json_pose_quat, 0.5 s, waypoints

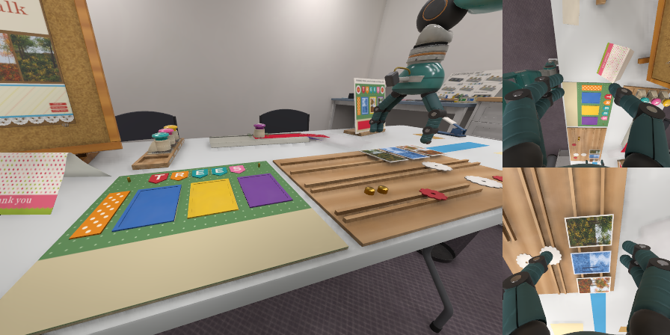R 504 -492 839, 0 1 -100, 100 1 0, 103, tips 0 -60 146, 12 60 146, -12 60 147. L 399 294 1045, 1 0 -100, 100 0 1, 67, tips 0 43 146, 12 -41 146, -12 -41 146. Base. Head -14 24. Camera 183 -23 928, 89 -23 -41, -25 -97 0
{"right": {"position": [0.504, -0.492, 0.839], "rotation": [0.004, -0.705, -0.709, -0.002], "gripper": 0.103, "thumb": [0.000, -0.060, 0.146], "index": [0.012, 0.060, 0.146], "middle": [-0.012, 0.060, 0.147]}, "left": {"position": [0.399, 0.294, 1.045], "rotation": [0.002, 0.708, 0.706, 0.003], "gripper": 0.067, "thumb": [0.000, 0.043, 0.146], "index": [0.012, -0.041, 0.146], "middle": [-0.012, -0.041, 0.146]}, "base": [0.000, 0.000, 0.000], "head": [-0.250, 0.419]}

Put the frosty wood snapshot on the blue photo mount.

{"right": {"position": [0.513, -0.548, 0.804], "rotation": [0.001, -0.708, -0.707, 0.001], "middle": [-0.012, 0.060, 0.146]}, "left": {"position": [0.400, 0.294, 1.044], "rotation": [-0.001, 0.708, 0.707, 0.000], "gripper": 0.068, "index": [0.012, -0.042, 0.146], "middle": [-0.012, -0.042, 0.146]}}
